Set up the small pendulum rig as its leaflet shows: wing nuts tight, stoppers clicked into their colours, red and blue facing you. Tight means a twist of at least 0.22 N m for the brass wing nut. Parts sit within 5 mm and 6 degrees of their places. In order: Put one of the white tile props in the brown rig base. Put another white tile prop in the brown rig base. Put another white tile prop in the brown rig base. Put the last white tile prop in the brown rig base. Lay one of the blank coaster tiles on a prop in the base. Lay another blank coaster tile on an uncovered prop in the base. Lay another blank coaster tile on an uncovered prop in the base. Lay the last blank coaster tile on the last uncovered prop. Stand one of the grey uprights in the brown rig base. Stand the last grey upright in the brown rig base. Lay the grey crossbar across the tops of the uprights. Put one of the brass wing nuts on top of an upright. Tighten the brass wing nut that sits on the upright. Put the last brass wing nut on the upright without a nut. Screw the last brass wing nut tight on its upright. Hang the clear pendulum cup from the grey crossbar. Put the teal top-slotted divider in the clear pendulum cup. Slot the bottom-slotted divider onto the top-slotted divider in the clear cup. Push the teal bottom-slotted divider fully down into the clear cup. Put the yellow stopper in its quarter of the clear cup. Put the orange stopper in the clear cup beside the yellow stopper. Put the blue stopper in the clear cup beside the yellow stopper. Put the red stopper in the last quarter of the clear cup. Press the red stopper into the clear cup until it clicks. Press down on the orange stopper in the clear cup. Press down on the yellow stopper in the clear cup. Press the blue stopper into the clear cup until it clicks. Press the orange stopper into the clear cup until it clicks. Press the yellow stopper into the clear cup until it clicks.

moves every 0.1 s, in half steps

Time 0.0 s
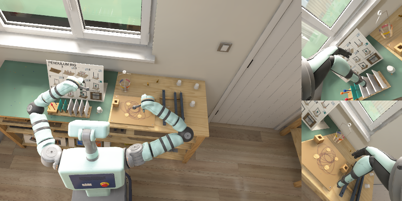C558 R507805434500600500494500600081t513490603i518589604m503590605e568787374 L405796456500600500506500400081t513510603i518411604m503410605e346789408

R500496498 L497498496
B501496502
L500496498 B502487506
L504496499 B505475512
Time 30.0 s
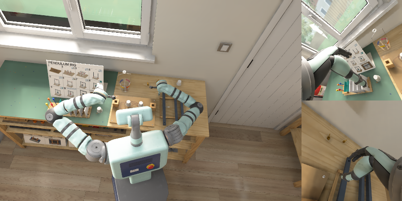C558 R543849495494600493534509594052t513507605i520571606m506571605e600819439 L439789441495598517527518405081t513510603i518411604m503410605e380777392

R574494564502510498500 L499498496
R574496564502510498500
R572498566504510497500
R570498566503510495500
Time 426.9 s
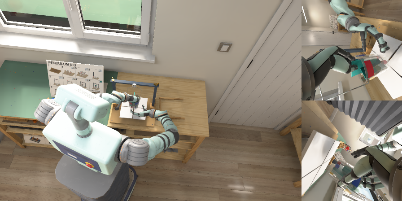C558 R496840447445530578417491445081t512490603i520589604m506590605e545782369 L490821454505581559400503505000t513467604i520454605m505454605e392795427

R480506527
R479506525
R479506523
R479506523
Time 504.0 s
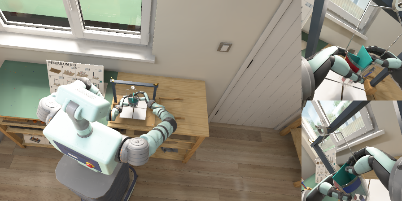C558 R492823462403522511507480598007t512529605i520548605m505549605e541773381 L487835459592525529530500405073t511503605i519417605m505419605e413769443

Ri500503502
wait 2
R482500499i501504501
hold
R486500498i501505501 L504496497
R492498497 L502496498
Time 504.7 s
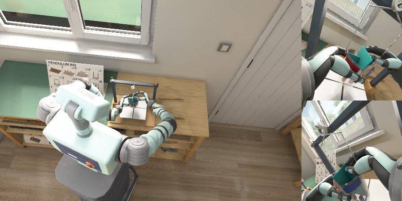C558 R492823462403522511507480598007t512529605i520549605m505549605e541773381 L487835459592525529530500405073t512503605i519417605m504419605e413770443

R495496497 L500496498
R499494496 L498496498
R504494497 L496496499
R506494497t500497500i500506501m500503500 L496496499
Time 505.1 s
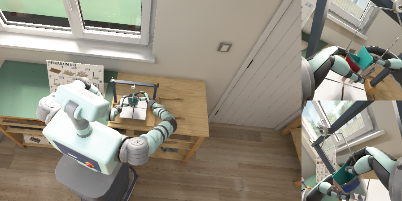C558 R493823462403522510506480598009t512529605i520553606m505549605e542772381 L486835459593525528529500404072t512503605i519417605m505419605e413769443

R503492495495498497500t500492500i500507500m500508500 L496496499
R501492494491496495500t500487500i500510499m500513500
R501494494491496495500t500484500i500512499m500516500
R501496494491496493500m500511500
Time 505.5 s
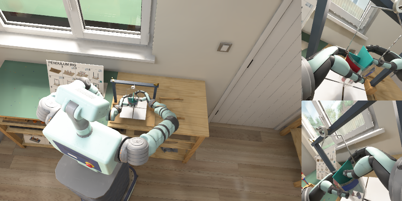C558 R493822461404526507503485599037t512515605i520565605m505565605e544769381 L486835459593525528529500404072t512503605i519417605m505419605e413769443

R499496494491496493500 Lt502461498i499527500m500522498
R497498496493496495500
R497498496495498497500
hold
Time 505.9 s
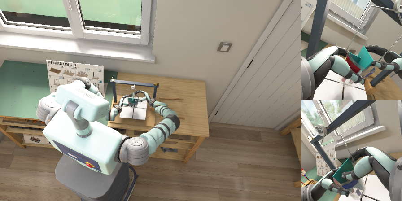C558 R493823460404529504501490599045t512510605i520568605m505568605e545766382 L486835459593525528529500404072t511504605i519418605m505420606e413769443

R500496498
hold
hold
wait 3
R495496497
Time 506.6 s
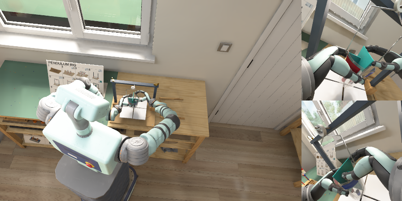C558 R493823460405529503501490600045t512510605i520568605m505568605e545766382 L486835459593525528529500404072t511504605i519418605m505420606e413769443

hold
hold
hold
hold
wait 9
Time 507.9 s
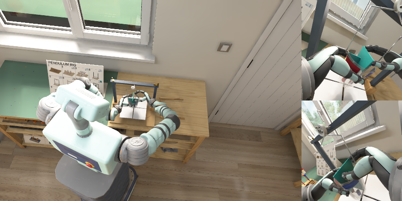C558 R493823460405529503501490599045t512510605i520568605m505568605e545766382 L486835459593525528529500404072t511504605i519418605m505420606e413769443

hold
hold
hold
hold
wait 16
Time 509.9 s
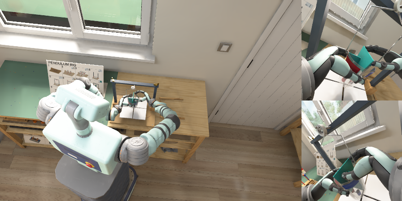C558 R493823460405529503501490599045t512510605i520568605m505568605e545766382 L486835459593525528529500404072t511504605i519418606m505420606e413769443

Lt503461499i499525500m500520498
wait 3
R498500498
R498502498
R496502499
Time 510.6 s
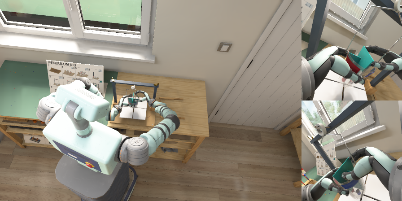C558 R493823460404529503501490599045t512510605i520568605m505568605e544766382 L486835459593525528529500404072t511504605i520418606m505420606e413769443

R496502499
R496500499
R493498497
R492496497 L502496498
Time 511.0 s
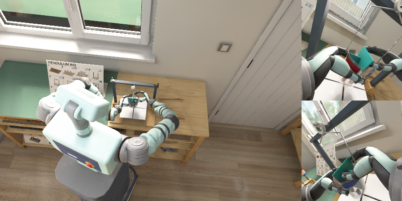C558 R493824460404529504501490599045t512510605i520568605m505568605e544767382 L486835459593525528529500404072t511504605i520418606m505420606e413769443

R490494497 L504496497
R488494498 L504496497
R484494498 L506498499
R482494499 L508498499
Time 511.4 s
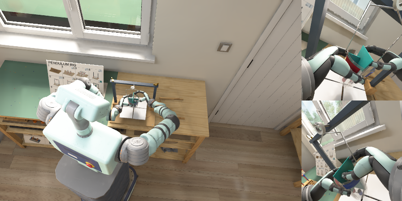C558 R492823461405529504502490599045t512510605i519568605m505568605e544767382 L487835459592525529530501405073t512504605i520418605m505420606e413770443

R480496499 L508496497
R475496498i501501501 L508496497
R473494498500496500500 L508498499
R471494498i502502501 L510498499
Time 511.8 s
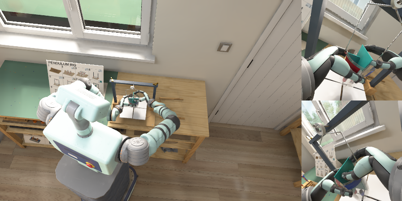C558 R492823461405529505503490599045t512510605i518567605m505568605e544767382 L487835459592525530531501405073t513504605i519418605m505420606e413770442

R467494499 L512498496
hold
Lt501456497i499524501m500521497
R467496497t501501500i504503501
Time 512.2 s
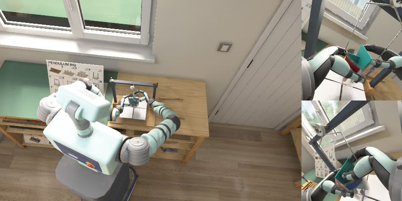C558 R492823461405529506503490599045t512510604i518567605m505568605e545767382 L488835459592525531531501405073t513503605i520416605m505419606e414770442

hold
hold
Rt502500500i505503502
hold
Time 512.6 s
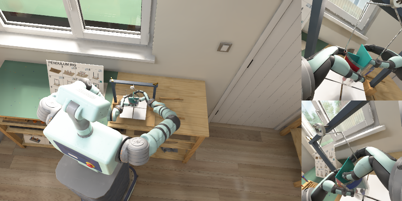C558 R492823461405529506503490599044t512511604i519568605m505568605e545767382 L488835459592525531531501405072t513501606i520415604m505417605e414770442

Ri505502501
Ri505502501
L510498499498508498500
R465494497500492500500
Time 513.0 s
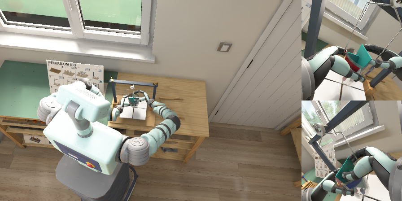C558 R492823461405529506503490599044t513511604i519568606m505568605e545767382 L488835459592525530531501405072t513501606i520414604m506417605e414770442

R463492497t502499500i505502500 L510498497500510498500
R463492497502490500500 L512498496
R461492498i506502500 L512500498498510498500
R461490498502490500500t501499501 L512500496498512498500
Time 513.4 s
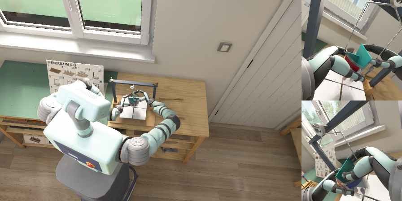C558 R492823461405529505503490600045t513511604i519569605m505568605e544766382 L488835460592525529530501405072t513500606i520414604m506416604e414770442

R459488498i506501501 L512498496498512498500
L514498496498512498500
R457490496
R457492496t501500500
